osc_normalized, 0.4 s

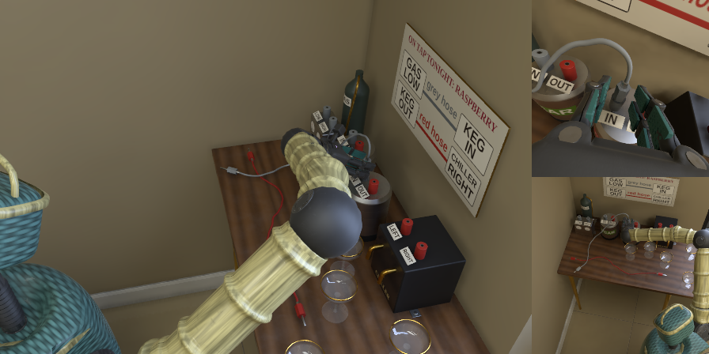R 926 -263 219, 71 -47 -53, -55 -83 0, 42. Base. Camera -120 -683 1139, 61 43 -66, 58 -82 0

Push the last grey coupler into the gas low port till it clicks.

[-0.230, 0.258, -0.007, 0.149, 0.031, -0.110, 0.26, 0.000, 0.000, 0.000]
